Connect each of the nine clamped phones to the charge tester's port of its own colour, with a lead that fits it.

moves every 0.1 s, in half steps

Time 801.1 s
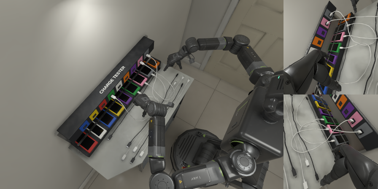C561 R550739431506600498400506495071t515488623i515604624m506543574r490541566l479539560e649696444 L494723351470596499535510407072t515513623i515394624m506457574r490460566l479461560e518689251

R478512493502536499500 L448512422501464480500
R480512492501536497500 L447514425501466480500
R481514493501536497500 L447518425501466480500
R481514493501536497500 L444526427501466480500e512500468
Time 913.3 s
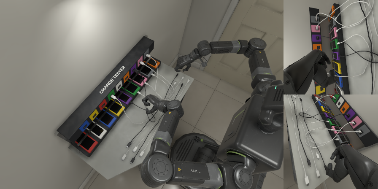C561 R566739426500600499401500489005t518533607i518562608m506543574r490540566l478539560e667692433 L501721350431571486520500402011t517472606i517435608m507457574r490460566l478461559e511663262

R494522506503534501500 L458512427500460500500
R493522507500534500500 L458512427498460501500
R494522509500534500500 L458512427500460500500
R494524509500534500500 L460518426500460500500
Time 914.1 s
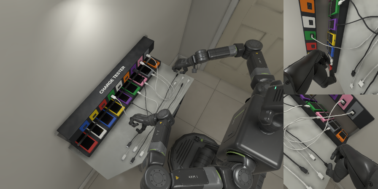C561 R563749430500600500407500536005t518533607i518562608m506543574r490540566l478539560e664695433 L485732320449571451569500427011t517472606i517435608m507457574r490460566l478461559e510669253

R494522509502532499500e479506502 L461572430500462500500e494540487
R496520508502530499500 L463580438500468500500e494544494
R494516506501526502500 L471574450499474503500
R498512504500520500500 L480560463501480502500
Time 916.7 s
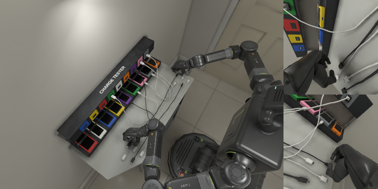C561 R562754432500600500417500556005t518533607i518562608m506543574r490540566l478539560e660697433 L478751306463571440585500447011t517472606i517435608m507457574r490460566l478461559e511703244

Le518562495
Le519560497
Le515546497
hold
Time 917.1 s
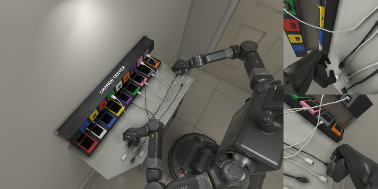C561 R562754432500600500417500556005t518533607i518562608m506543574r490540566l478539560e660697433 L478751306463571440585500447011t517472606i517435608m507457574r490460566l478461559e514714243

hold
hold
R499508496 L501510497
R500518493 L501524497500502500500
R499528491 L501536497
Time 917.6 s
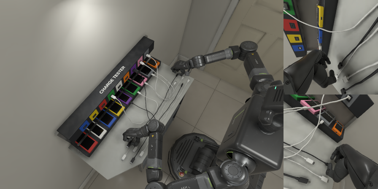C561 R561756432500600500417500556005t518533607i518562608m506543574r490540566l478539560e659698433 L478753306463571440585500447011t517472606i517435608m507457574r490460566l478461559e515715243

R499528491 L499538498
R498526494 L499530498500502500500
R501520497 L500524500
R500514500 L497512502501504502500
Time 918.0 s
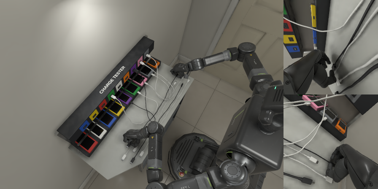C561 R561761431500600500417500556005t518533607i518562608m506543574r490540566l478539560e658700433 L477760306462571440584500446011t517472606i517435608m507457574r490460566l478461559e516718243

R502510499 L494508506501504502500
R501510497 L488504508500506500500
R501508497 L488504511500506500500
R502506499 L485502510500506500500
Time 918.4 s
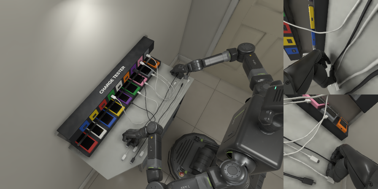C561 R561763431500600500417500556005t518533607i518561608m506543574r490540566l478539560e658701433 L475761308460571442582500443011t517472606i517435608m507457574r490460566l478461559e516718243

R502506499 L489504509500506500500
L493508504
R503506498 L498510501
R503506498 L502508499i500499500
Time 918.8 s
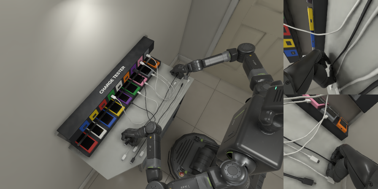C561 R561763431500600500417499556004t518533606i518561607m506543574r490540566l478539560e658701433 L474762309458570443581500441011t517472606i518435607m507457574r490460566l478461559e516718244

Rt500499500i500501501
Lt501500501
Lt501500501
hold
L502504499500502500500i500499501
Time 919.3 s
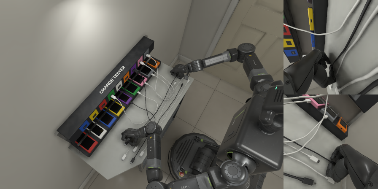C561 R561763431499600500417499556005t518532606i518561607m506543574r490540566l478539560e658701433 L474762309458571443581501441011t516471606i518435607m507457574r490460566l478461559e516718244

L501500497500506500500
L502498496500510500500t502500501
Ri499501502 L502500496499514498500
Rt499499501 L502502496499512498500t502501501
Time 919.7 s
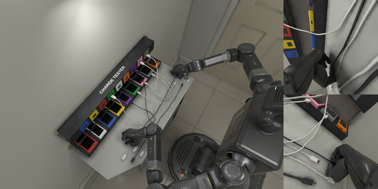C561 R561763431499600500417499556005t518532606i518561607m506543574r490540566l478539560e658701433 L474762309455571446577501437010t517471606i518434608m507457574r490460566l478461559e516718241

L502506496
Ri499502502 L502508496500502500500
Rt500500501 Lt501502501i500501500
L501508497
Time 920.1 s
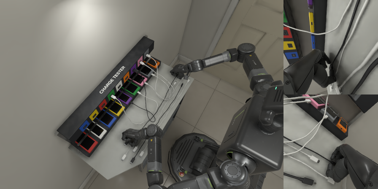C561 R561763431499600500417499556005t517532607i518562608m506543574r490540566l478539560e658701433 L474762309453571447575501434010t517471606i517434608m507457574r490460566l478461559e516717240

Lt501503502
hold
Rt500502500i500498501 Lt501499501i500503500
R502506499t500505500i500495501 Lt501496501i501505500
R502504499 Lt500496501
Ri500495500 Li501505500
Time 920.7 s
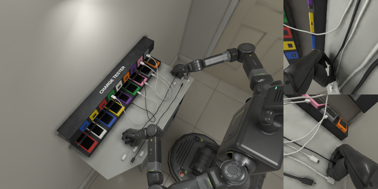C561 R561763431499600500417499556000t517536607i518558608m506543574r490540566l478539560e658701433 L474762309453571447575501434006t517468606i518437608m507457574r490460566l478461559e516717240

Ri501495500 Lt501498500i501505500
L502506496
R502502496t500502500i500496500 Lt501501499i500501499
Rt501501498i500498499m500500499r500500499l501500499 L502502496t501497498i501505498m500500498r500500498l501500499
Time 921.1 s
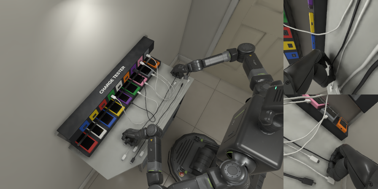C561 R561763431500600500417499556000t517537607i519554608m506543574r490540566l478539560e658701433 L474762309453571447575501434005t517467606i518439608m507457574r490460566l478461559e516717240

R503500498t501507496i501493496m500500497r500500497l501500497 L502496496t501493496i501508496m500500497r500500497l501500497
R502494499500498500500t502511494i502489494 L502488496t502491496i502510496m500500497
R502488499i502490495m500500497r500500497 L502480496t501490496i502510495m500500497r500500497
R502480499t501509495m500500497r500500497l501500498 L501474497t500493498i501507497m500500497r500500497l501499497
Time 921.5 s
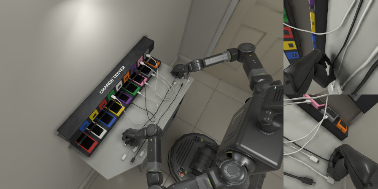C561 R561762431500600500417500556000t518539606i519553608m506543571r490540563l479539557e659701433 L474760309454571447575500434004t518467606i518440607m507457570r490460563l479461556e516717240

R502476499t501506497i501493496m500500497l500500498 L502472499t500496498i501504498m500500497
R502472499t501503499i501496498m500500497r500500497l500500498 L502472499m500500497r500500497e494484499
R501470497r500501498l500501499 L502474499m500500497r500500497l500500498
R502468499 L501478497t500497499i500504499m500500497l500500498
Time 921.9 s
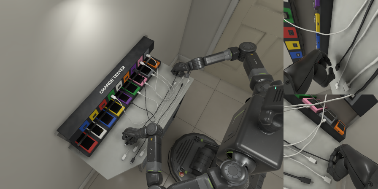C561 R561758431500600500417500556000t518538606i520553608m506544567r490541560l479540555e659699433 L474755309454571447575500434000t518463604i519444606m507457566r490460559l479460553e515714239

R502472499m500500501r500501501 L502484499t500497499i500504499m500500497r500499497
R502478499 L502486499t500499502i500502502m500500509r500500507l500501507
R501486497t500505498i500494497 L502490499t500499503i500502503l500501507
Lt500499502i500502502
